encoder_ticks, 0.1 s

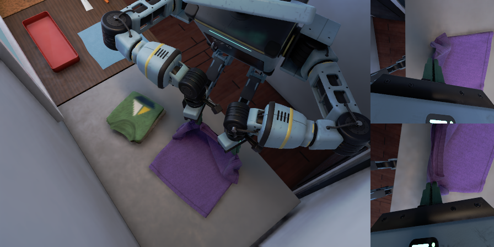R joints 130 15 -93 106 -84 76 -9, 432 39 909, 3 19 -98, 98 17 6, 3. L joints 132 42 -98 116 93 -96 -44, 460 206 905, 3 19 -98, 89 -45 -6, 2. Torso joints 346. Base. Camera 847 218 1827, -37 -21 -90, -54 84 2
3530,2215,985,3252,1095,2909,1944,3,3555,2524,936,3368,3103,953,1551,2,346,0,0,2048

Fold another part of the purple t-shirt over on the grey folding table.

3515,2221,971,3305,1051,2874,2000,3,3554,2533,907,3421,3079,966,1596,3,345,0,0,2048
